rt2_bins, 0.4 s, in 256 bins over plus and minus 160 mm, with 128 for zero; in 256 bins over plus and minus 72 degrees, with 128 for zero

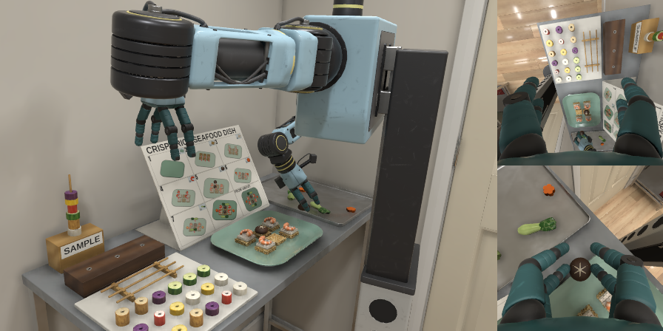R 162 -247 85, -45 -34 -82, -60 80 -1, 28, tips 19 -23 131, 19 22 131, -19 24 131, -19 -24 132. L 341 240 346, 0 0 -100, 93 -36 0, 112, tips 19 66 131, 19 -66 131, -19 -66 131, -19 66 131. Base. Camera -134 899 560, 38 -87 -30, -91 -41 4

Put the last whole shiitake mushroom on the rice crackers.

0 146 207 122 128 129 106 189 128 128 128 128 128 128 128 128 128 128 128 128 128 129 128 128 128 128 0 128 128 128 128 128 128 128 128 128 128 128 128 128 128 128
